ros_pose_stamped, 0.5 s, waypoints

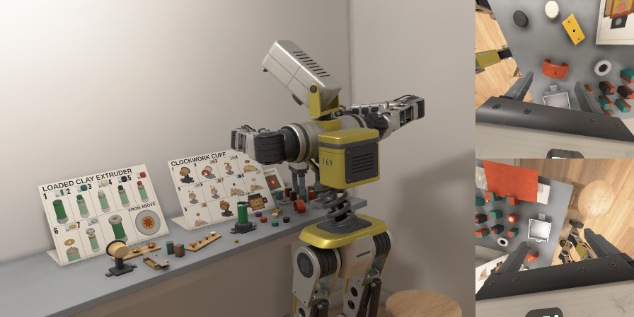R 340 -330 195, 0 0 -100, -84 -54 0, 110. L 387 -133 104, 0 0 -100, 95 -32 0, 82. Base. Camera -1178 1025 645, 85 -48 -20, -50 -86 -8
right_pose: {position: {x: 0.3404, y: -0.3299, z: 0.1945}, orientation: {x: -0.877, y: 0.480, z: -0.002, w: 0.001}}
right_gripper: {position: 0.1100}
left_pose: {position: {x: 0.3870, y: -0.1335, z: 0.1045}, orientation: {x: 0.813, y: 0.582, z: 0.002, w: 0.001}}
left_gripper: {position: 0.0818}
base: {forward: 0.0000, left: 0.0000, turn_left: 0.000}

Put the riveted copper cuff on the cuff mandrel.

right_pose: {position: {x: 0.3406, y: -0.3300, z: 0.1949}, orientation: {x: -0.877, y: 0.480, z: -0.002, w: 0.001}}
left_pose: {position: {x: 0.3883, y: -0.1339, z: 0.0190}, orientation: {x: 0.812, y: 0.583, z: 0.000, w: 0.001}}
